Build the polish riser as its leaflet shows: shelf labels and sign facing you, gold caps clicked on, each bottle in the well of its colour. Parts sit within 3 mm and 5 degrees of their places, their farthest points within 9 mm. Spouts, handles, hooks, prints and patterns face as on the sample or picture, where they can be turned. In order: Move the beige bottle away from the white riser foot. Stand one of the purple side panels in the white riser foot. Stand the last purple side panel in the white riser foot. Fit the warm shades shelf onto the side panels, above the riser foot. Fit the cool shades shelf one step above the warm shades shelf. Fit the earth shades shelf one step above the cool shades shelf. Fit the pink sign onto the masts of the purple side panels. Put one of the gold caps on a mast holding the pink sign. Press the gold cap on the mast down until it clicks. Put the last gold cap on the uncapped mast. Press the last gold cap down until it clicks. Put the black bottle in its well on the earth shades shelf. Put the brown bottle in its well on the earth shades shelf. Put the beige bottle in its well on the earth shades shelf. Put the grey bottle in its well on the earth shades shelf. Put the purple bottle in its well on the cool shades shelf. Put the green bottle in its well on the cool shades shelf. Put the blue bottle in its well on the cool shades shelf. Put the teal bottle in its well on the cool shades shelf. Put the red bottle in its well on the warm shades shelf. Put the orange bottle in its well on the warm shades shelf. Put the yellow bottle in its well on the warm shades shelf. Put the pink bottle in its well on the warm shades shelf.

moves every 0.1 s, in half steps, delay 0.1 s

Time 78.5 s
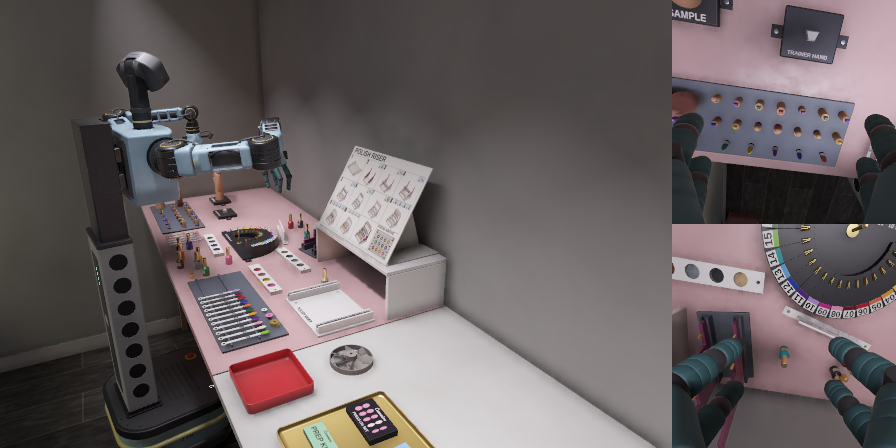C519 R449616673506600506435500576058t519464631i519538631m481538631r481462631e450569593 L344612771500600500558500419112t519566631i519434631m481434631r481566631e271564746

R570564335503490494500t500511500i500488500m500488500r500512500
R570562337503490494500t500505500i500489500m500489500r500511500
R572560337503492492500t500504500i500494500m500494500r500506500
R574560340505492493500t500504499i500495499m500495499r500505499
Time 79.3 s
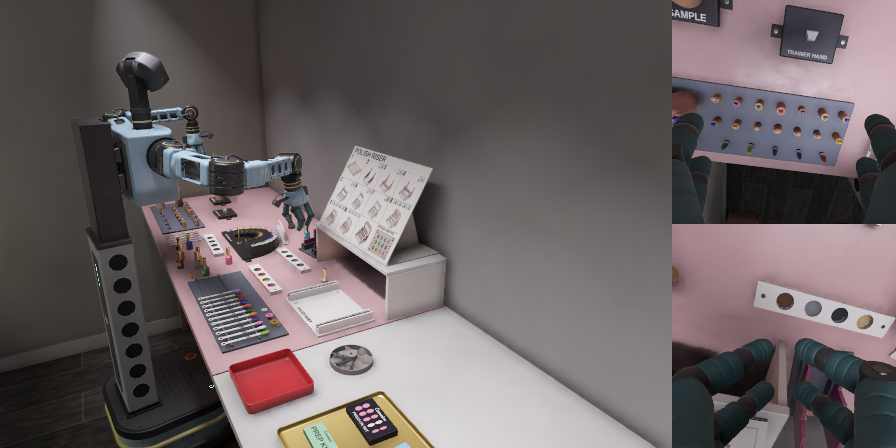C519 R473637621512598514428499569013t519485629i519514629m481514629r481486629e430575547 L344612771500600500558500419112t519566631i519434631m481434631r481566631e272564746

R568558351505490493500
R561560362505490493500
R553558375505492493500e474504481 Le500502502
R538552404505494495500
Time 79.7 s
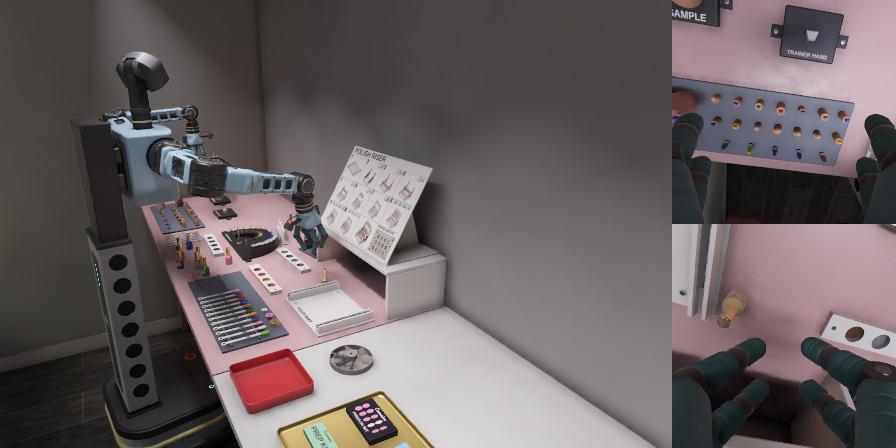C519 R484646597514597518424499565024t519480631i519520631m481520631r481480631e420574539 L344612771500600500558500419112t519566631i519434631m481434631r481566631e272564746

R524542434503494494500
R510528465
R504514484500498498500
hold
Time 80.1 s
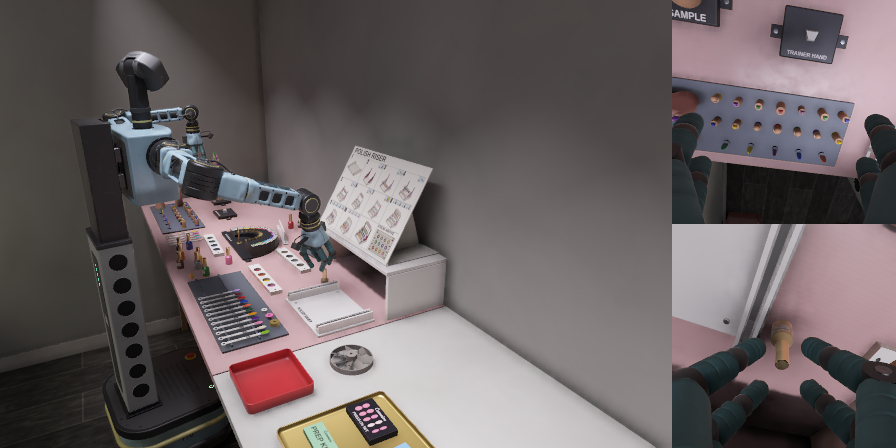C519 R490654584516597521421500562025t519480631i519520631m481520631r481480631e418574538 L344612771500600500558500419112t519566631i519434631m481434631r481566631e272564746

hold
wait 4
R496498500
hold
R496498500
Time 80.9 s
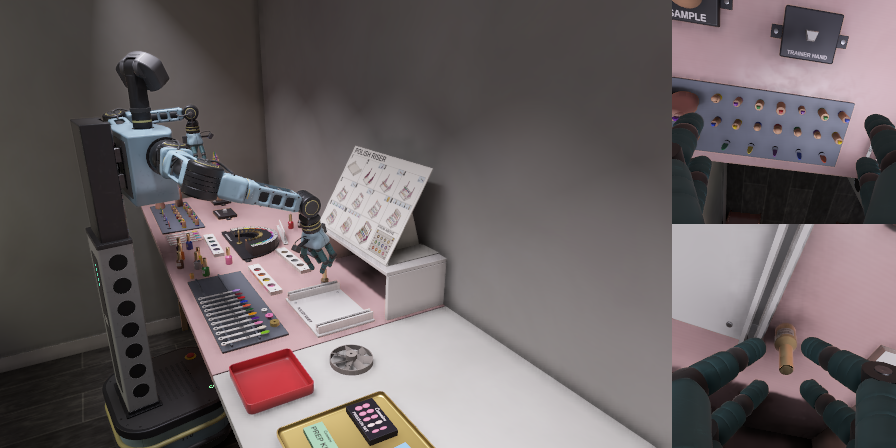C519 R490655584516597521421500562025t519480631i519520631m481520631r481480631e418575538 L344612771500600500558500419112t519566631i519434631m481434631r481566631e272564746

hold
hold
R500516502500496500500
R500534504500494500500
R500544504500494500500
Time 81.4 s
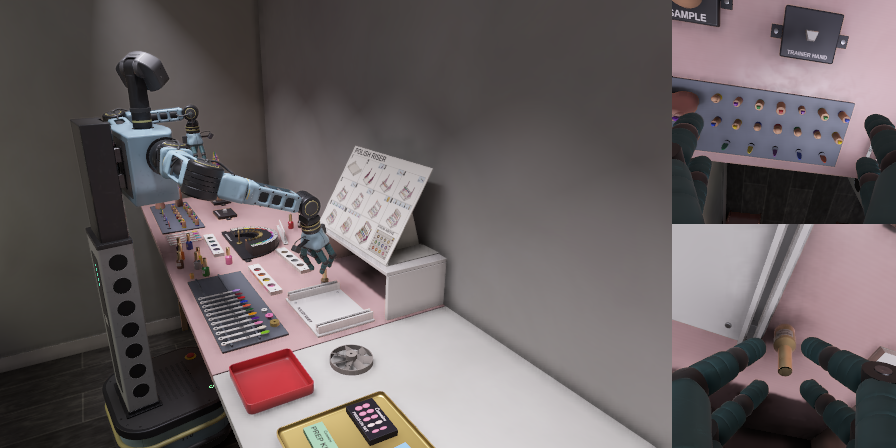C519 R490656584516597521421500561025t519480631i519520631m481520631r481480631e418575538 L344612771500600500558500419112t519566631i519434631m481434631r481566631e272564746

R500540500
R498528500
hold
hold
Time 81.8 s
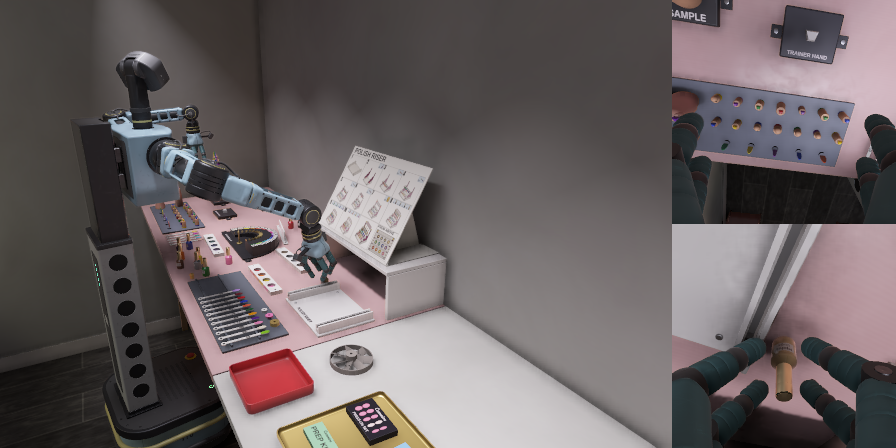C519 R490662584515597521420500559025t519480631i519520631m481520631r481480631e421575540 L344612771500600500558500419112t519566631i519434631m481434631r481566631e272564746

hold
hold
Rm500497501r500503501
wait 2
Rm500495500r500505500
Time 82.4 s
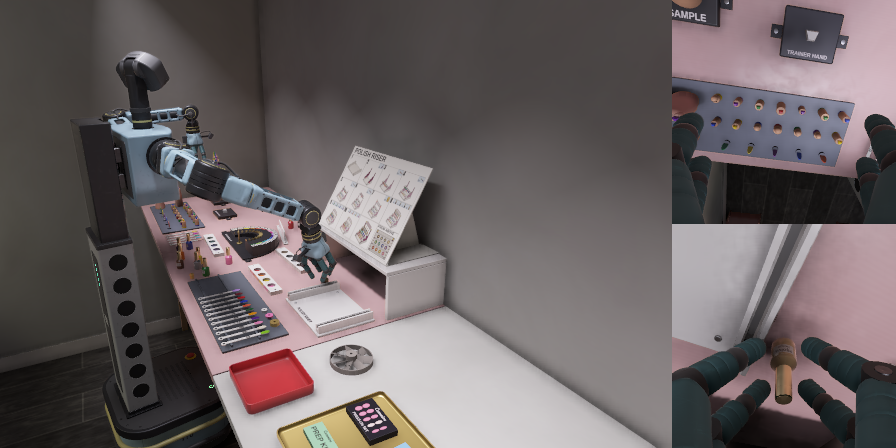C519 R490662584515597521420500559025t519480631i519520631m481518632r481482632e421575540 L344612771500600500558500419112t519566631i519434631m481434631r481566631e272564746

Rm500495499r500505499
Rm500495499r500505499
Rm500496499r500504499
Rm500495499r500505499
Rm500495499r500505499
Rm500495499r500506499
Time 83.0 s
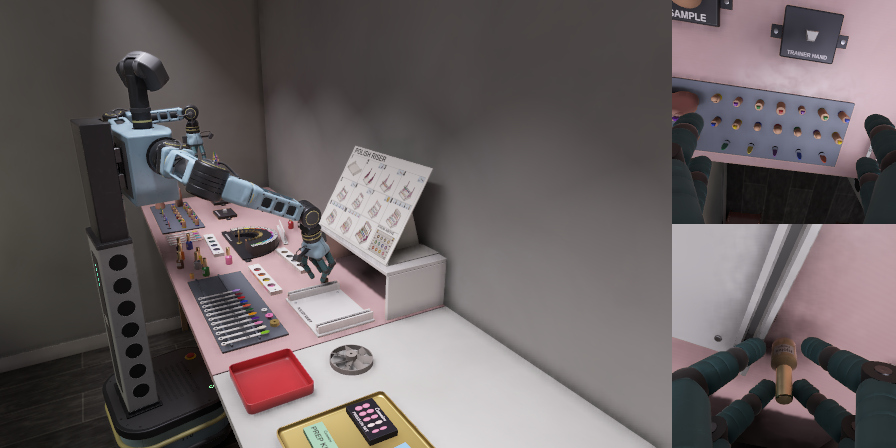C519 R490662584515597521420500559025t519480631i519520631m481513632r481487632e421575540 L344612771500600500558500419112t519566631i519434631m481434631r481566631e272564746

Rm500494498r500506498
Rm500493498r500507498
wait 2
R498478500500504500500
R494460501500510500500
R481444510500522500500
R459444521500536500500
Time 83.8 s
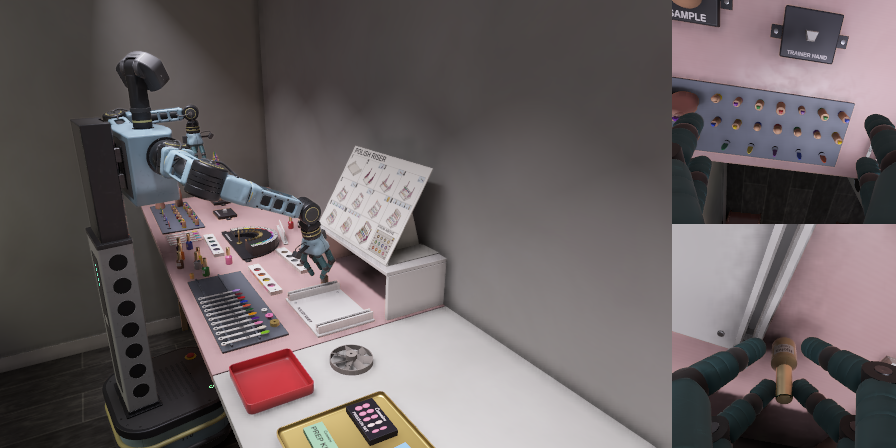C519 R490659585516597520422500562025t519480631i519520631m481513632r481487632e420575539 L344612771500600500558500419112t519566631i519434631m481434631r481566631e272564746

R429456536500548500500
R406472545500556500500
R400496546502550500500
R408516541502542500500
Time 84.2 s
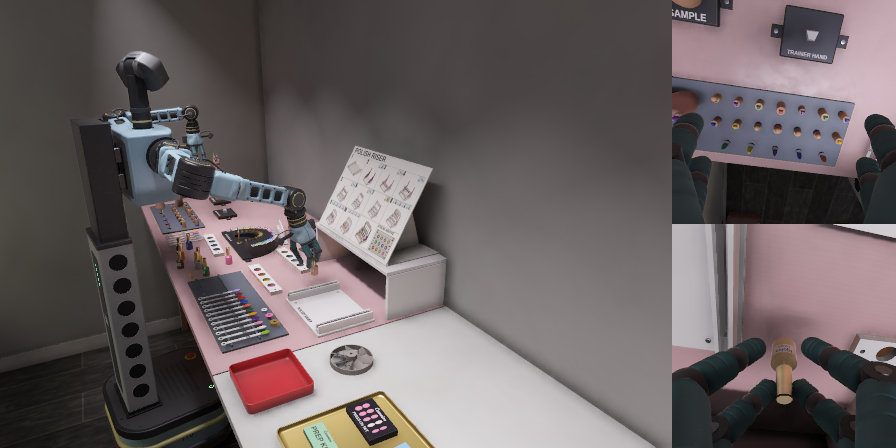C519 R479652590521597515440500580025t519480631i519520631m481513632r481487632e414573535 L344612771500600500558500419112t519566631i519434631m481434631r481566631e272564746

R432528530502526502500
R455530519502516502500
R475522509
hold
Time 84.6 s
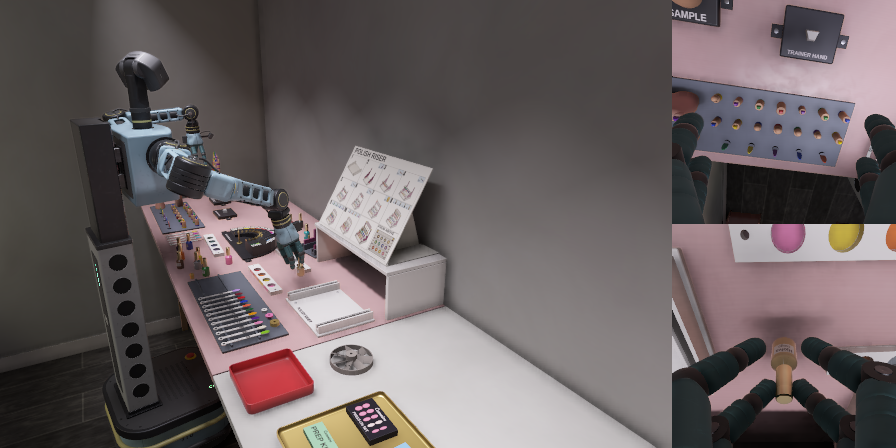C519 R468656595523597512453500588025t519480631i519520631m481513632r481487632e411572534 L344612771500600500558500419112t519566631i519434631m481434631r481566631e272565746

hold
hold
hold
hold
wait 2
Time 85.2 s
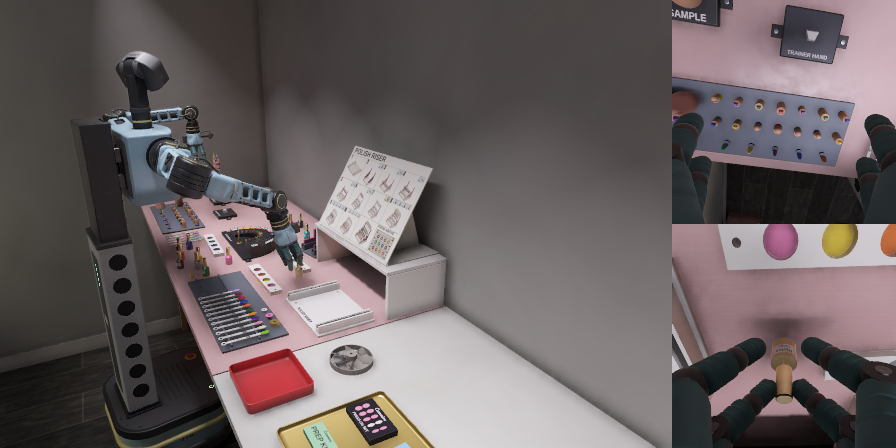C519 R467657595522597513454499589025t519480631i519520631m481513632r481487632e412572534 L344612771500600500558500419112t519566631i519434631m481434631r481566631e272565746

R500500498
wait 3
R498506498500500498500
R498512498498500498500
R498516498
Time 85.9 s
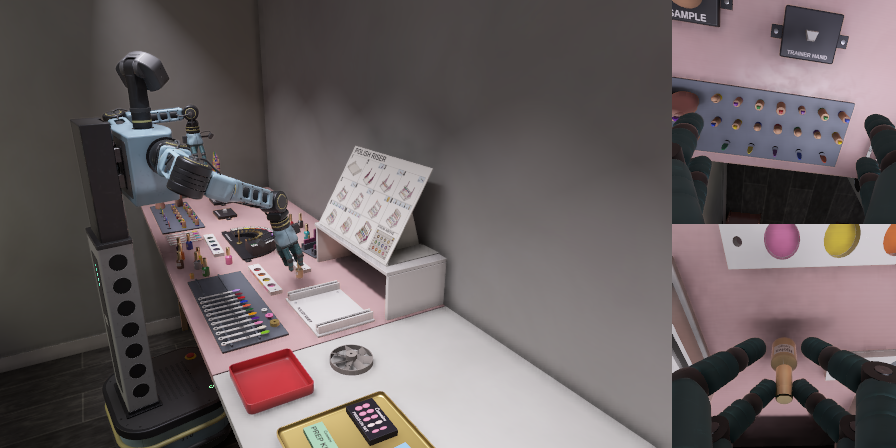C519 R468658595523597513454499589025t519480631i519520631m481513632r481487632e412572534 L344612771500600500558500419112t519566631i519434631m481434631r481566631e272565746

R498518500
R500518500
R500518500
R498514498
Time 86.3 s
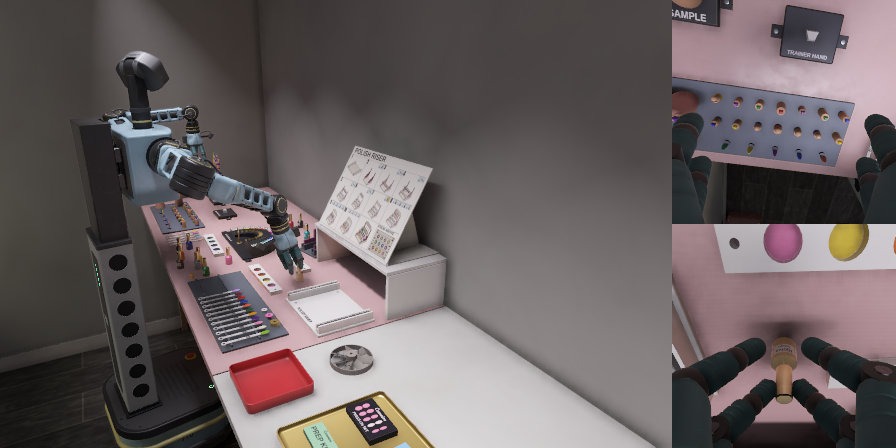C519 R468661595523597512454500589025t519480631i519520631m481513632r481487632e413572535 L344612771500600500558500419112t519566631i519434631m481434631r481566631e272565746

hold
hold
hold
hold
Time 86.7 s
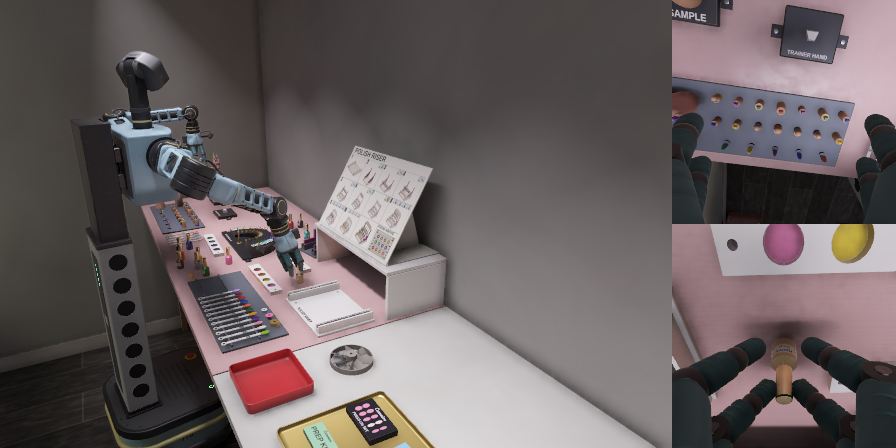C519 R468662595523597512454500589025t519480631i519520631m481513632r481487632e414573535 L344612771500600500558500419112t519566631i519434631m481434631r481566631e272564746

hold
Rm500499499r500501499
Rm500501500r500500501
Rt500498500i500502500m500502500r500498500
Rm500503500r500497500
Rt500501500i500501500
Rt500501500m500505500r500495500
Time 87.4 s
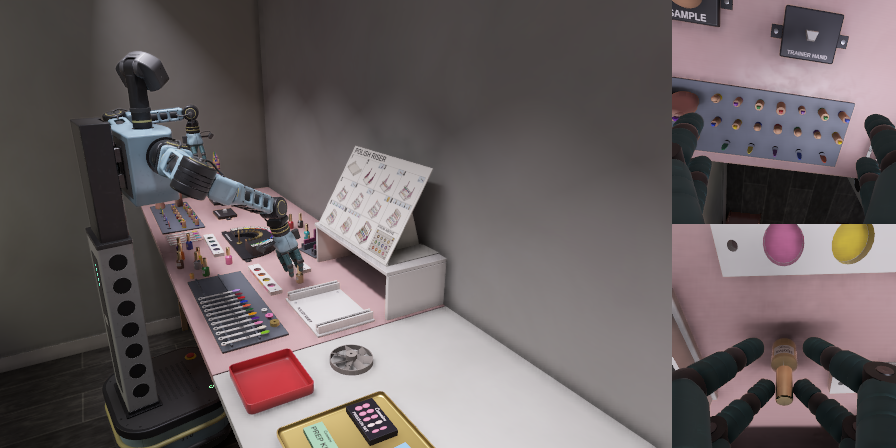C519 R468662595523597512454500589028t519478631i519522631m481516632r481485632e414573535 L344612771500600500558500419112t519566631i519434631m481434631r481566631e272565746

Ri500499500m500506499r500494499
hold
R500490500m500502499r500498499
R500474500e489502493
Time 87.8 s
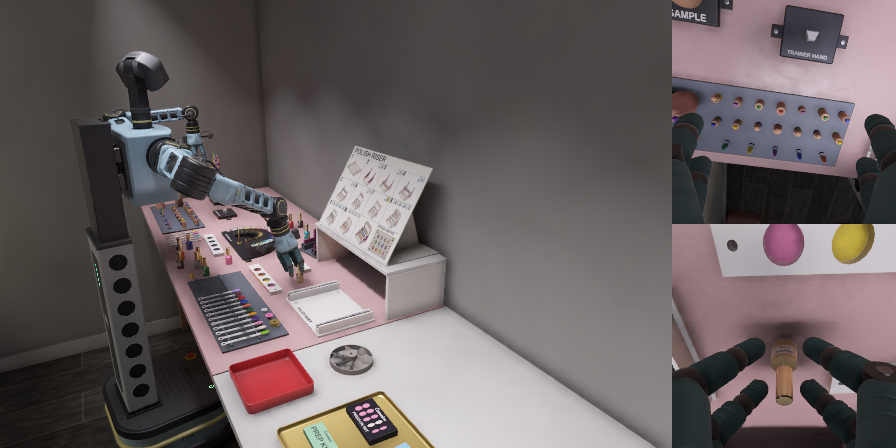C519 R468662595523597512454500589026t519479631i519521631m481521631r481479632e414573535 L344612771500600500558500419112t519566631i519434631m481434631r481566631e272565746

R497466506500498498500e485502492
R494468519502496498500
R488474549502494498500
R481478588502492496500
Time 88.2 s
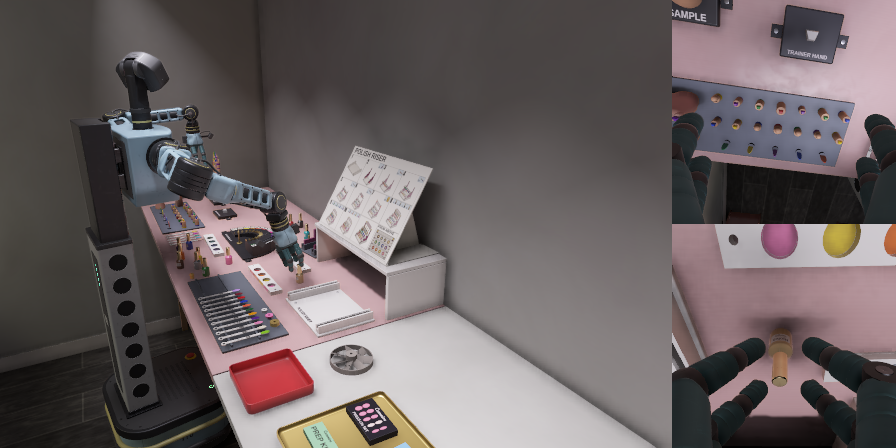C519 R467658597524596512453500588026t519479631i519521631m481521631r481479631e412573534 L344612771500600500558500419112t519566631i519434631m481434631r481566631e272565746

R477478624502490496500
R474478650502490496500
R478478663502490496500
R492476668502490496500
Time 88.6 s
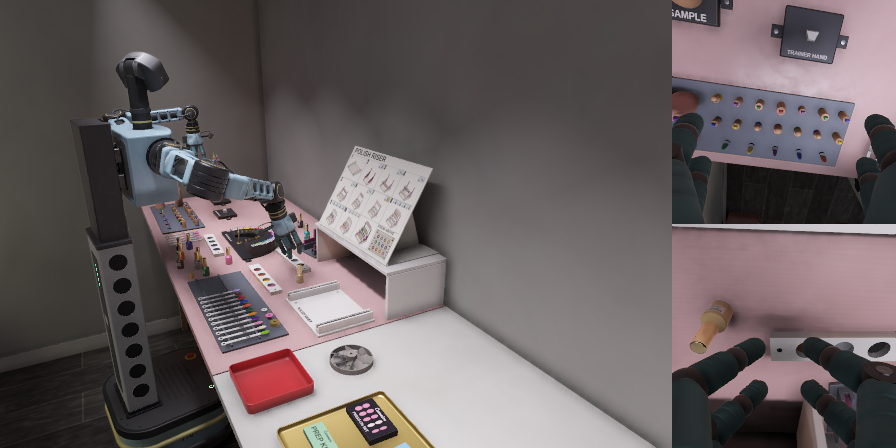C519 R464654616525596514448500586026t519479631i519521631m481521631r481479631e421575540 L344612771500600500558500419112t519566631i519434631m481434631r481566631e272565746

R510474668504492497500e604518621
R530470667504492497500e594514636
R551468661504492497500e580504639
R568468653502492496500
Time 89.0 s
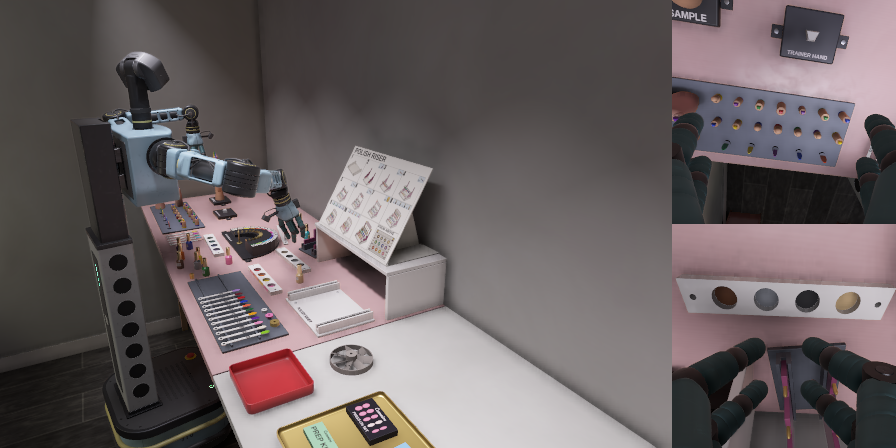C519 R466651644525595517444500583026t519479631i519521631m481521631r481479631e439579558 L344612771500600500558500419112t519566631i519434631m481434631r481566631e272565746

R576472642504492497500
R577480628504492497500
R568492601505492495500
R554504569505492495500
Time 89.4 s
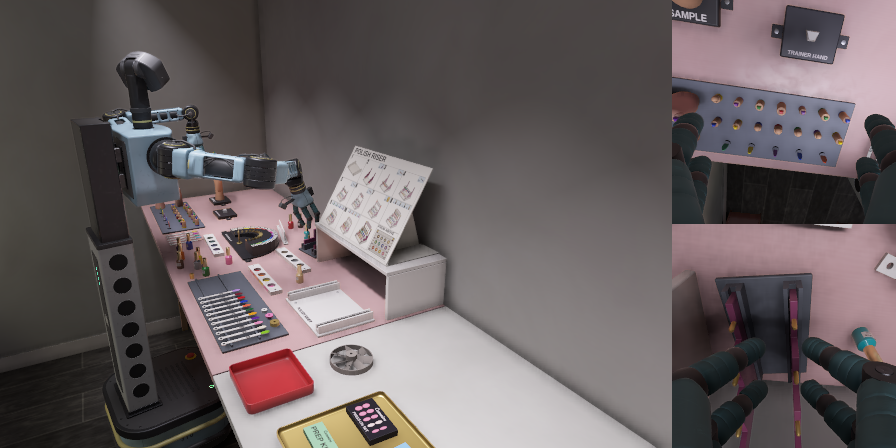C519 R478647667526595519441500581026t519479631i519521631m481521631r481479631e448580580 L344612771500600500558500419112t519566631i519434631m481434631r481566631e272564746

R538508539
R522506517502496496500
hold
hold
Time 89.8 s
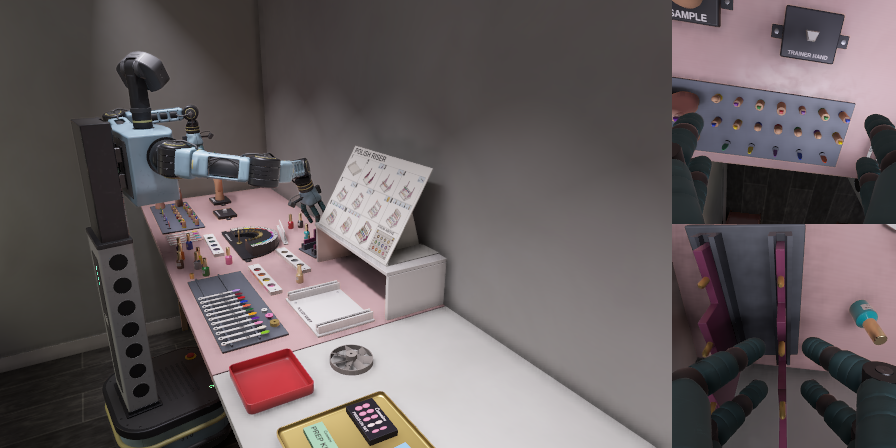C519 R484648674527594521438500579026t519479631i519521631m481521631r481479631e449582590 L344612771500600500558500419112t519566631i519434631m481434631r481566631e271564746

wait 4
R498500496
hold
hold
hold
R500514498
R500530498
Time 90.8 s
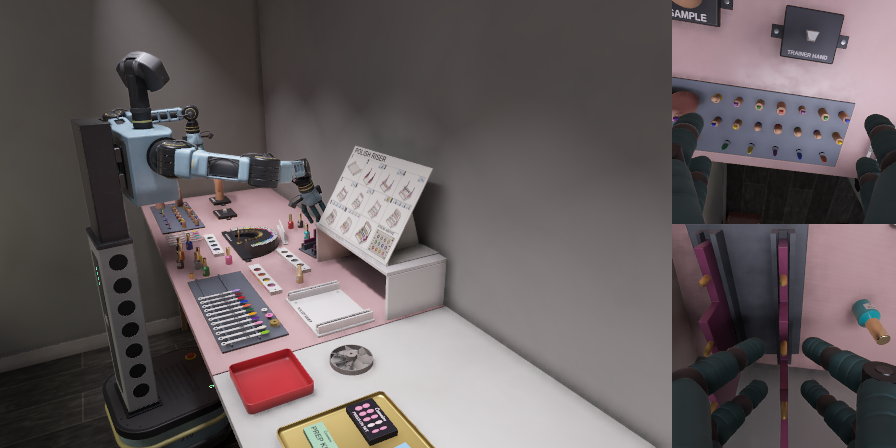C519 R484648674527594521438500579026t519479631i519521631m481521631r481479631e449582590 L344612771500600500558500419112t519566631i519434631m481434631r481566631e271564746

R500542498
R500546496
R500540498
R498534498
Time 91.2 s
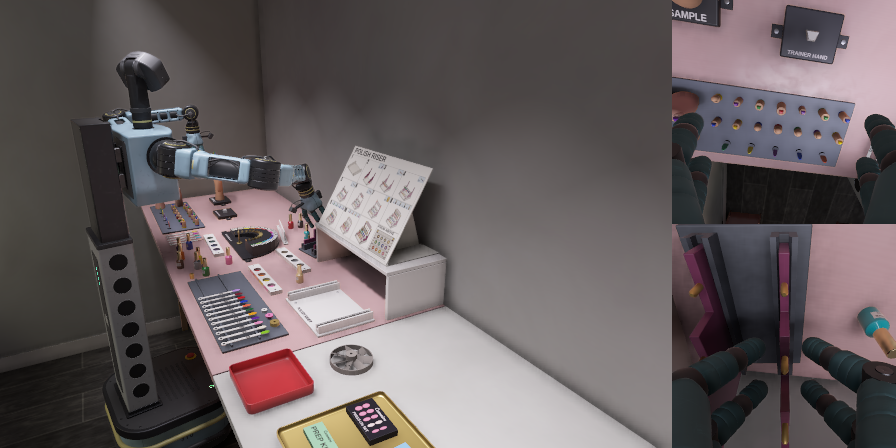C519 R485654674527594521438500579026t519479631i519521631m481521631r481479631e449584591 L344612771500600500558500419112t519566631i519434631m481434631r481566631e271564746

R498520498
hold
hold
hold
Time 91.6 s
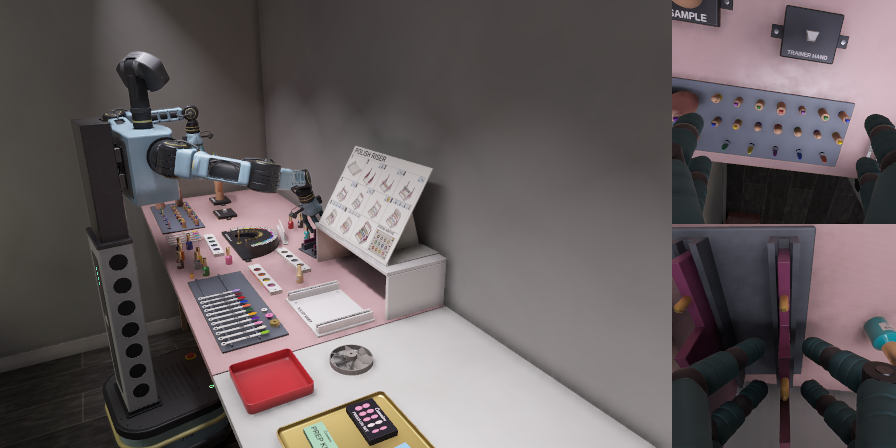C519 R485658674527594521438500579026t519479631i519521631m481521631r481479631e449586591 L344612771500600500558500419112t519566631i519434631m481434631r481566631e271564746

hold
Rt500505500i500495500m500495500r500506500
hold
Rt500505500i500494500m500495500
Rt500505500i500494500m500495500r500506500
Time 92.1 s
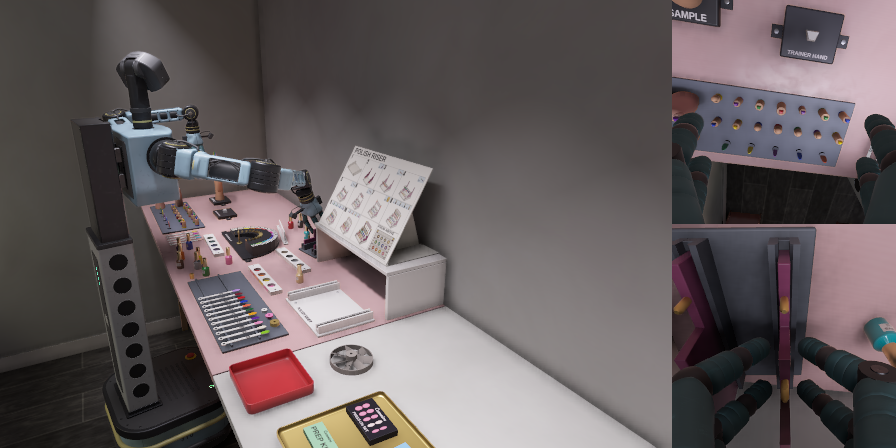C519 R485658674527594521438500579018t519483631i519517631m481517631r481484631e449586591 L344612771500600500558500419112t519566631i519434631m481434631r481566631e271564746

Rt500505500i500495500m500495500r500506500
Rt500505500i500494500m500495500r500506500
Rt500505500i500494500m500495500r500506500
Rt500505500i500494500m500495500r500506500
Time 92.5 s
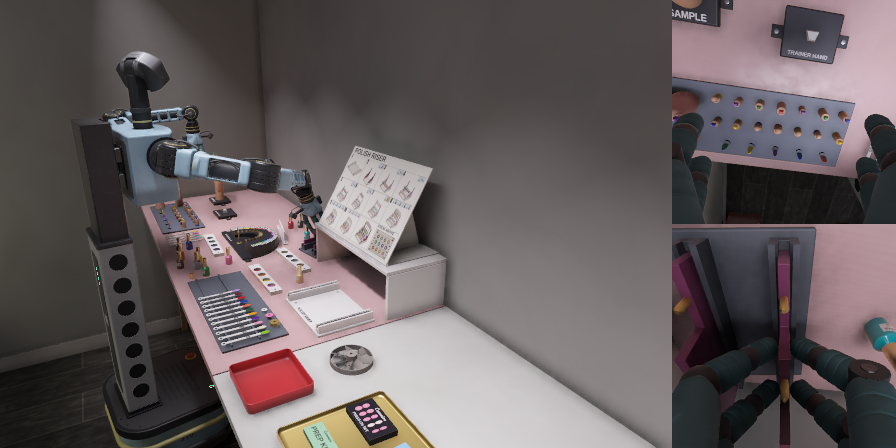C519 R485658674527594521438500579006t519489631i519511631m481512631r481489631e449586591 L344612771500600500558500419112t519566631i519434631m481434631r481566631e271564746

Rt500501500i500498499m500499500r500502499
Rt500516491i500474485m500476486r500525485
Rt500529479i500457463m500458465r500543463
Rt500537469i500451444m500451446r500549444
Rt500535470r500548445
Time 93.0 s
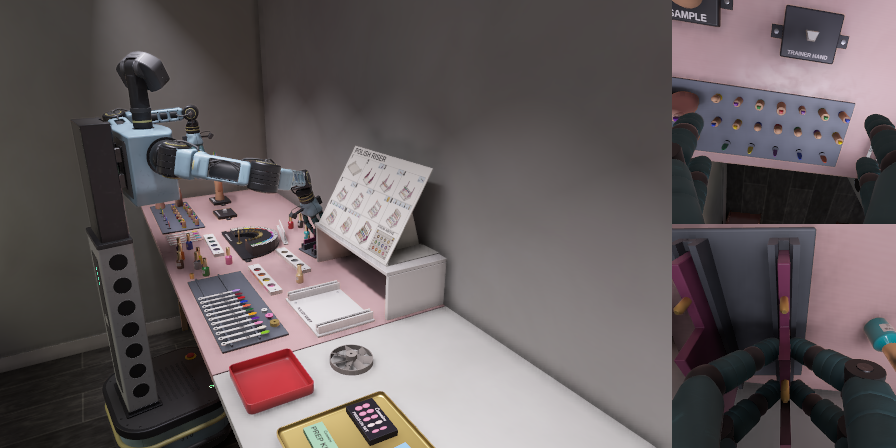C519 R485658674527594521438500579001t519492630i519509631m481509630r481492631e449586591 L344612771500600500558500419112t519566631i519434631m481434631r481566631e271564746

Rt500535471m500453447r500547446
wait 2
R497472496
R493446493
R487430490e504468484
